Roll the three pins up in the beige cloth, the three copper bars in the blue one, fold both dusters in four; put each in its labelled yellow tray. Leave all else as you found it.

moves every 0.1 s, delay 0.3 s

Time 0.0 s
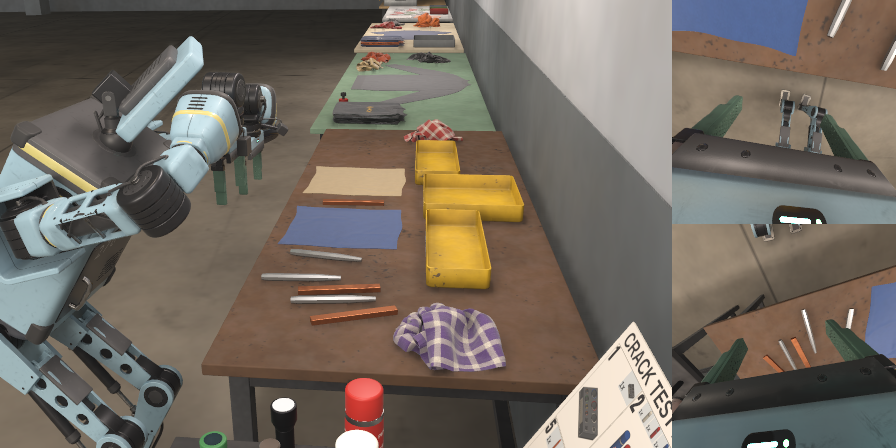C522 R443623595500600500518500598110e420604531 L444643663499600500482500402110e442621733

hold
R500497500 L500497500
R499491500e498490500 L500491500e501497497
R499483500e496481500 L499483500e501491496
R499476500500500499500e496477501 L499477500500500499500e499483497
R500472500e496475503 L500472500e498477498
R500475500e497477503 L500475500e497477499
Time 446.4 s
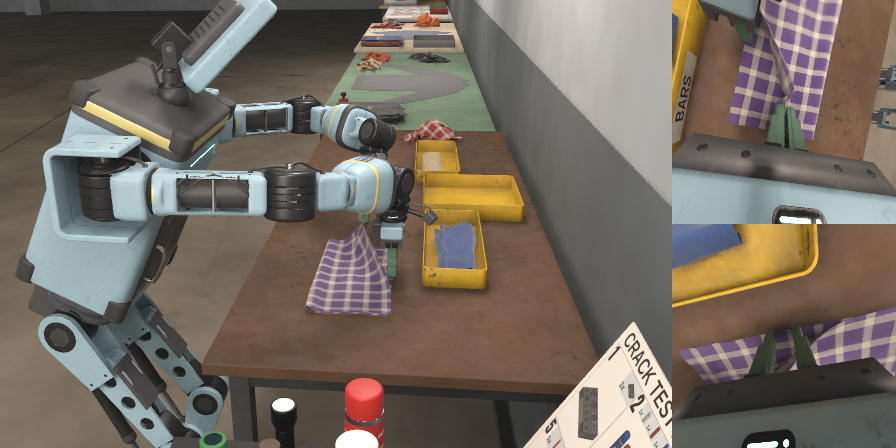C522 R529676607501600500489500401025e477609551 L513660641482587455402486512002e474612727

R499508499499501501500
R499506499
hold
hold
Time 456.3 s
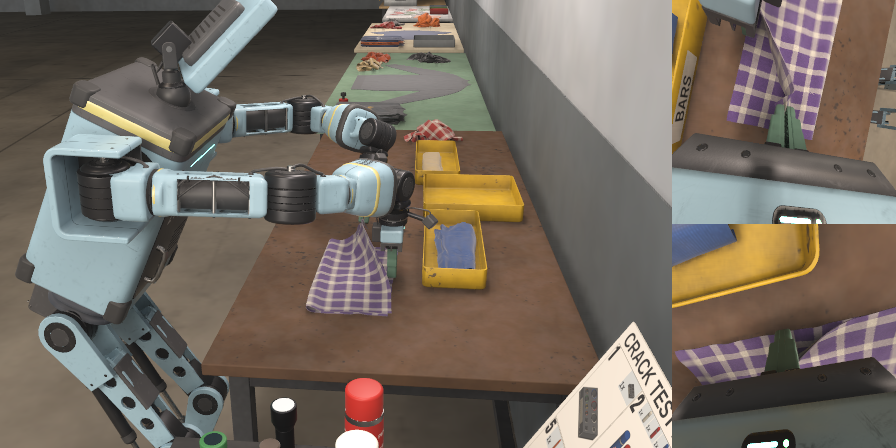C522 R529677607500600500488500401000e477610551 L513660641482587455402486512002e474612727

R500500500499500500540
R500500500500500500540
R500500500500500500540
R500500500500500500527
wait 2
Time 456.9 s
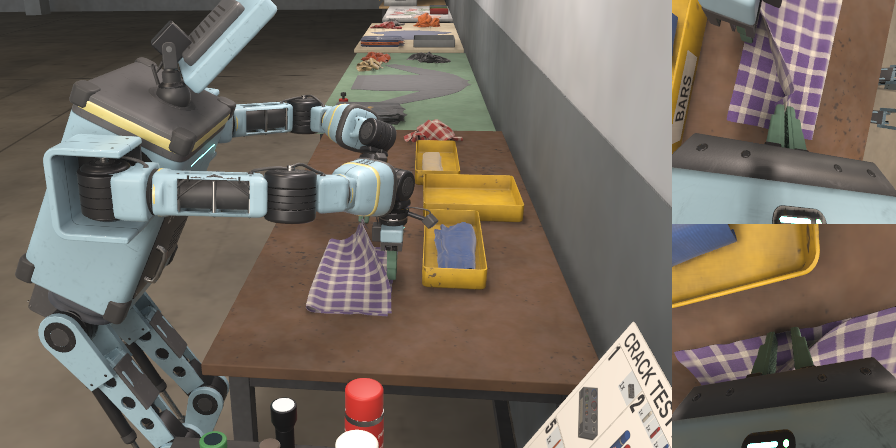C522 R529677607500600499488499401028e477610552 L513660641482587455402486512002e474612727

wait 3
R498501499
R497502499501499499500
hold
hold
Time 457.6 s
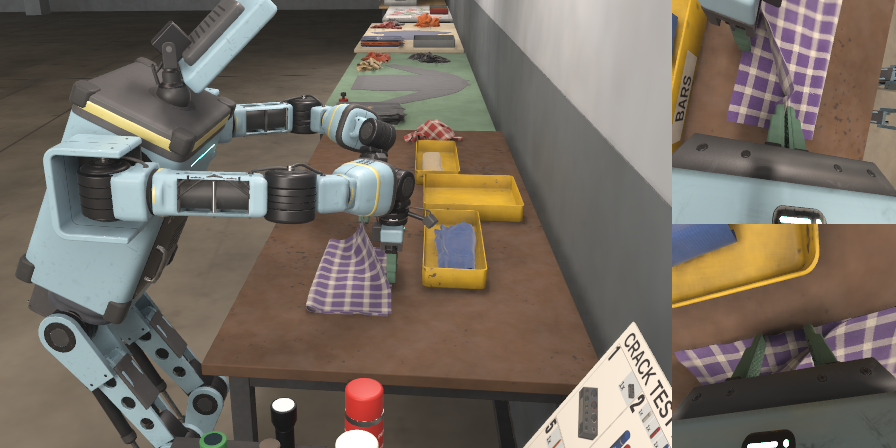C522 R529677607500600499488499401055e477610552 L513660641482587455402486512002e474612727

hold
hold
R500502500
R500504500
R500505500
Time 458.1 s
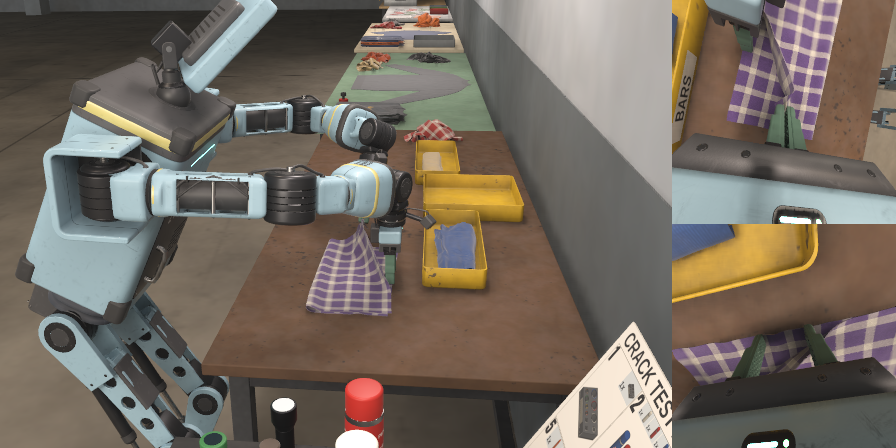C522 R528678607501600500489500401055e477610550 L513660641482587455402486512002e474612727

R500505500
hold
hold
hold
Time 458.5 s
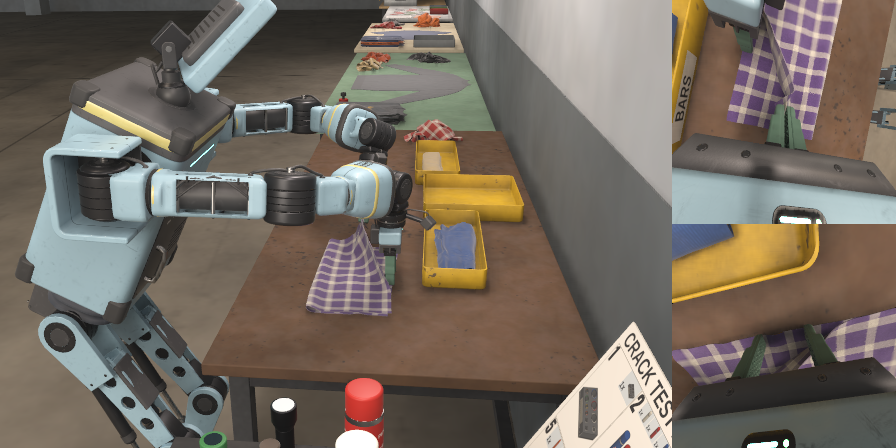C522 R528678607501600500489500401055e477610550 L513660641482587455402486512002e474612727

hold
hold
R500504500
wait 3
R500504499500500500496
hold
hold
R500504500
R500504500500500500496
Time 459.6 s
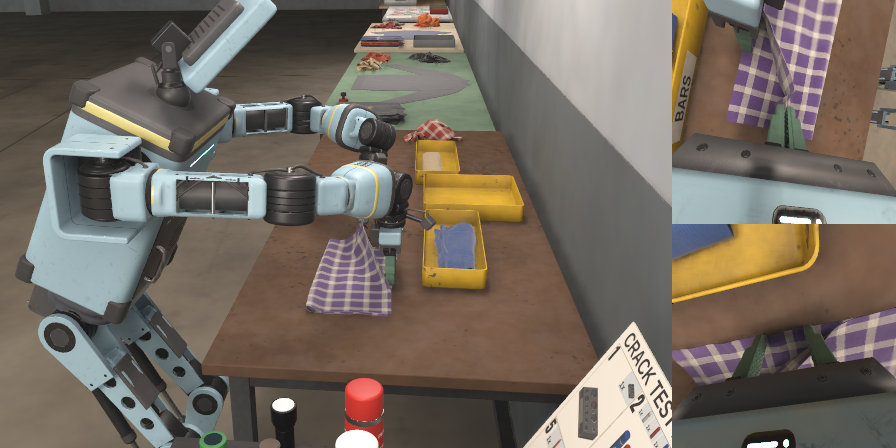C522 R528678607501600500489500401051e477610550 L513660641482587455402486512002e474612727

hold
hold
hold
R500504500500500500496
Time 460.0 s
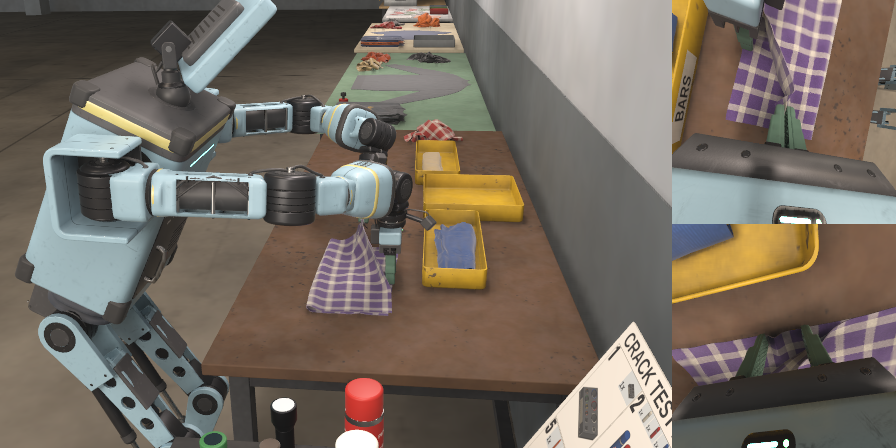C522 R528678607501600500489500401048e477610550 L513660641482587455402486512002e474612727

hold
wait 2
R499504500500500500496
hold
hold
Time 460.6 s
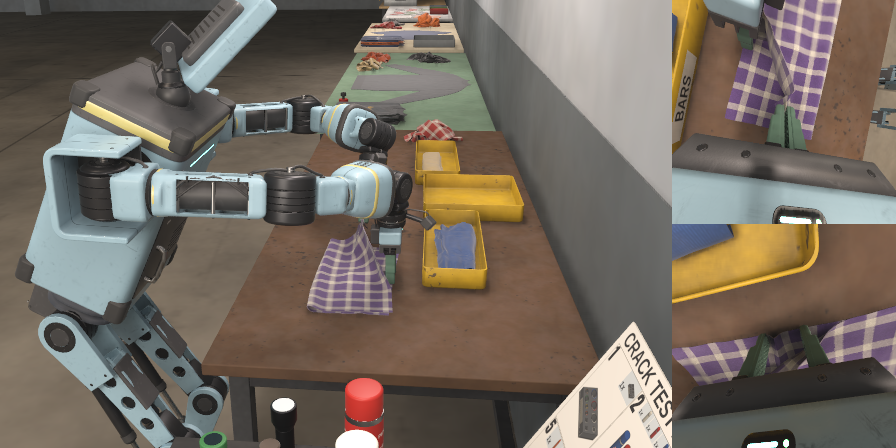C522 R528678607501600500489500401044e477610550 L513660641482587455402486512002e474612727

hold
R500504500500500501496
hold
hold
hold
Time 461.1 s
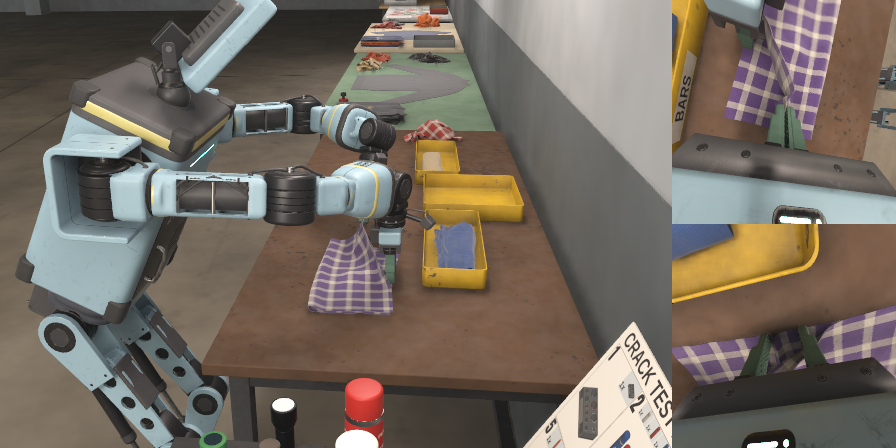C522 R528678607501600500489500401040e477610550 L513660641482587455402486512002e474612727

R500504500500500500496
hold
hold
hold
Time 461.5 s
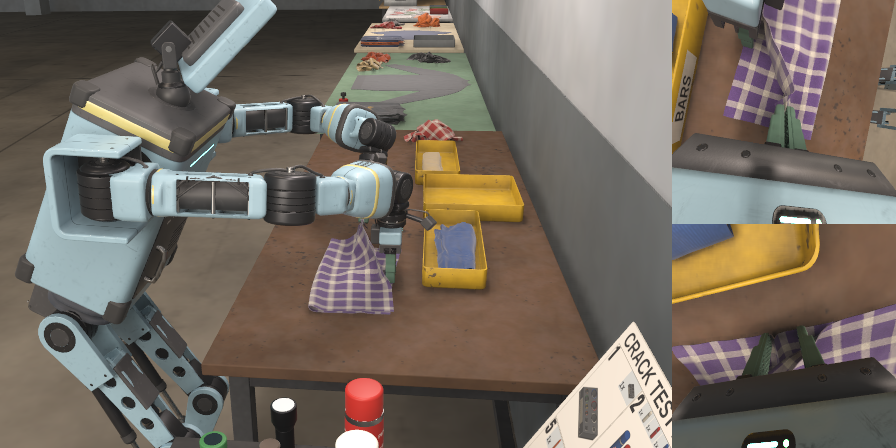C522 R528678607500600500489500401037e477610551 L513660641482587455402486512002e474612727

R500504499500500500496
hold
hold
hold
R499504500500500500497
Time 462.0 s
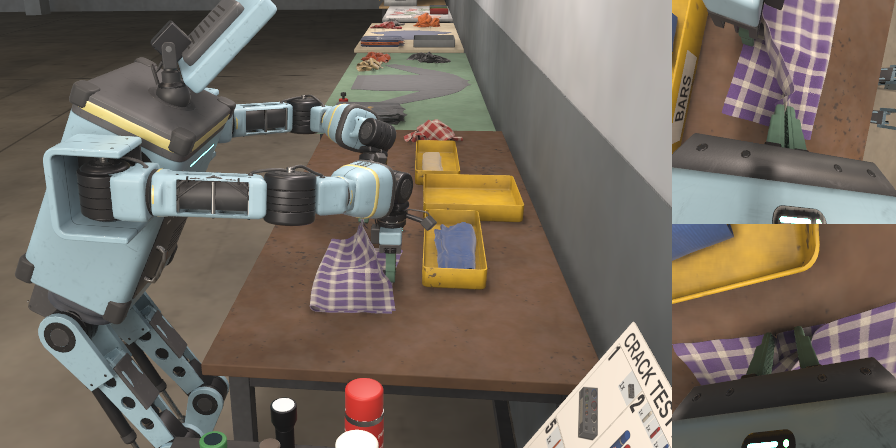C522 R528678607500600500489500401029e477610551 L513660641482587455402486512002e474612727

R499504500500500500497
hold
hold
R500504500500500500495
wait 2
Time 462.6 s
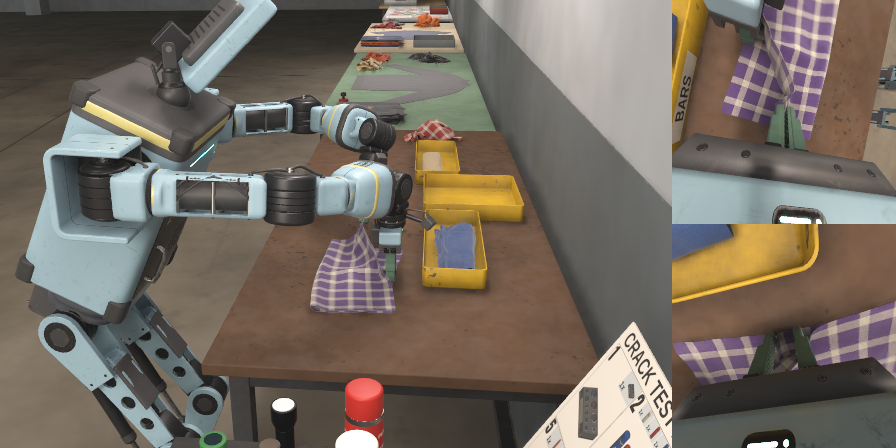C522 R528678607501600500488500401026e477610550 L513660641482587455402486512002e474612727

hold
R500504500500500500496
hold
hold
hold
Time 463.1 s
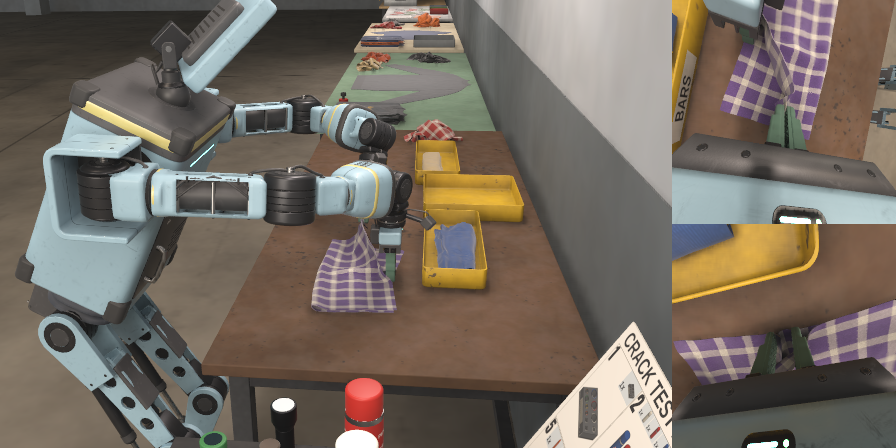C522 R528678607501600500488500401022e477610550 L513660641482587455402486512002e474612727

R499504499500500501496
hold
R500504500500500500500
hold
R500504500500500500494
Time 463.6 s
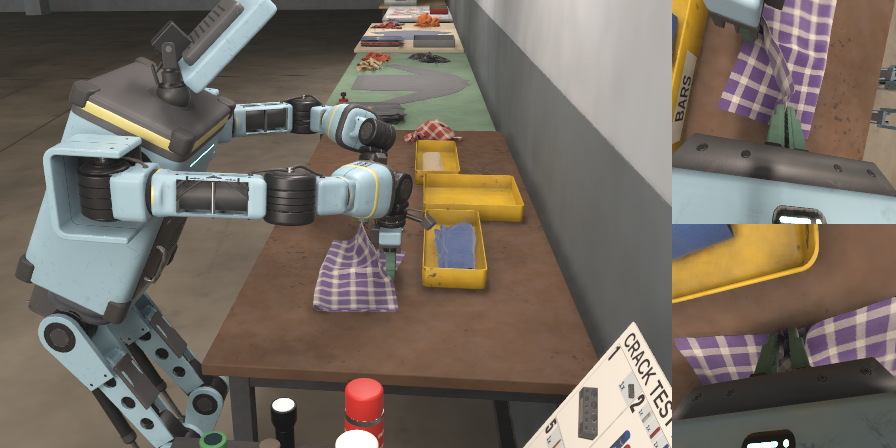C522 R528678607500600500488500401015e477610550 L513660641482587455402486512002e474612727

hold
hold
hold
R499504500500500500495
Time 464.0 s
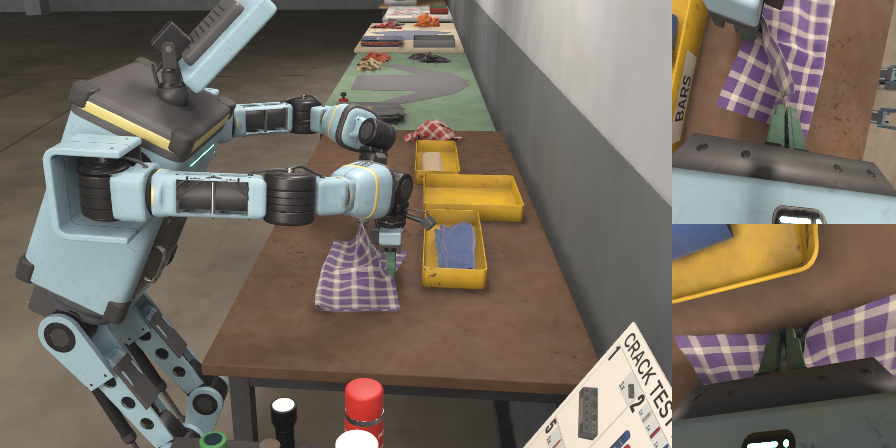C522 R528678607500600500488500401008e477610551 L513660641482587455402486512002e474612727

hold
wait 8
L504503500500501500500
L509505500501502500500
L513508500501502500500
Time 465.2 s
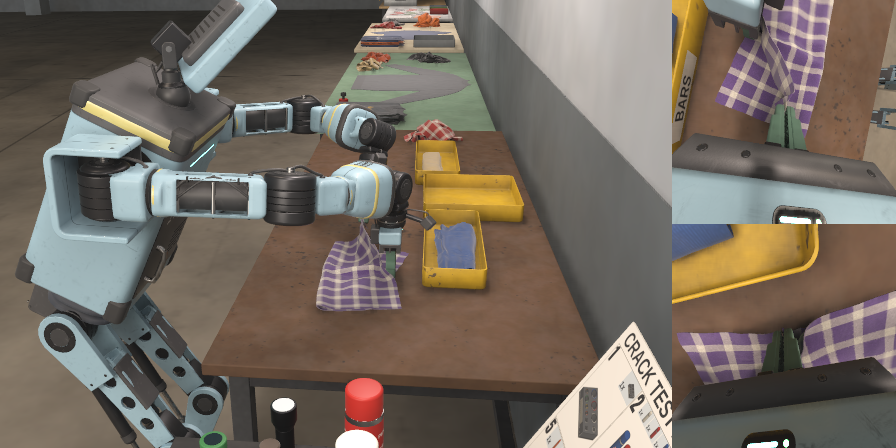C522 R528678607501600500488500401003e477610550 L513660641482587455402486512002e474612727

L517511499501503500500
L518513499501504500500
L518513499501504500500
L517514499501503499500
